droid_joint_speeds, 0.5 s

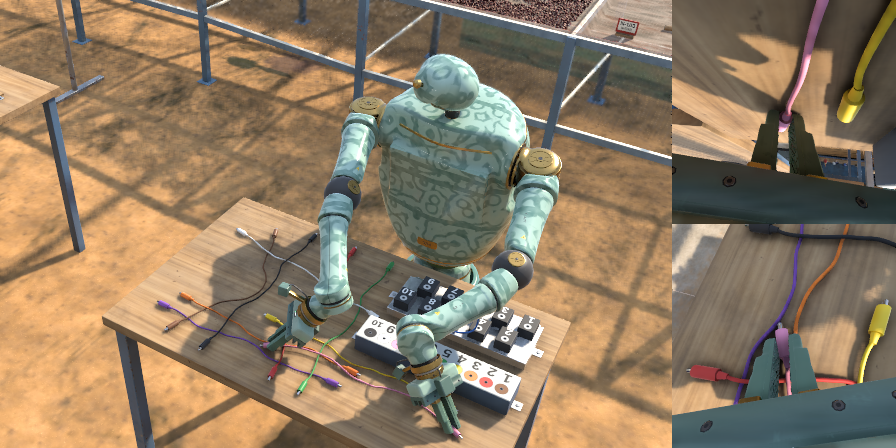R joints 97 -13 -132 23 -122 92 77, 708 -144 18, 32 -57 -76, -87 -49 0, 12. L joints 87 15 -82 45 72 -108 -44, 704 309 16, 23 61 -76, -93 36 1, 12. Torso joints 239. Base. Camera 1757 578 1341, -70 -38 -61, -50 86 4

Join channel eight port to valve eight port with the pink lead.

[0.32, 0.24, 0.30, 0.58, -0.27, 0.27, 0.07, 1.00, 0.12, 0.11, 0.14, 0.32, 0.24, -0.43, 0.25, 1.00, 0.000, 0.000, 0.000, 0.000]
